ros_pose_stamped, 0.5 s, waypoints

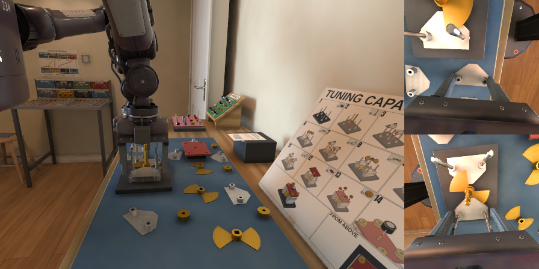R 397 -52 910, 0 0 -100, 99 -12 0, 82. L 375 132 876, -1 0 -100, -99 17 1, 69. Base. Camera 380 -562 1148, 29 91 -29, 96 -29 4
right_pose: {position: {x: 0.3974, y: -0.0523, z: 0.9098}, orientation: {x: -0.749, y: -0.663, z: 0.000, w: 0.001}}
right_gripper: {position: 0.0821}
left_pose: {position: {x: 0.3749, y: 0.1323, z: 0.8762}, orientation: {x: 0.644, y: -0.765, z: -0.003, w: 0.002}}
left_gripper: {position: 0.0691}
base: {forward: 0.0000, left: 0.0000, turn_left: 0.000}

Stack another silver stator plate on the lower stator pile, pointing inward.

right_pose: {position: {x: 0.3976, y: -0.0520, z: 0.9589}, orientation: {x: -0.747, y: -0.664, z: 0.001, w: 0.001}}
left_pose: {position: {x: 0.3763, y: 0.1281, z: 0.9265}, orientation: {x: 0.644, y: -0.765, z: -0.003, w: 0.002}}
left_gripper: {position: 0.0650}
base: {forward: 0.0001, left: -0.0001, turn_left: 0.000}
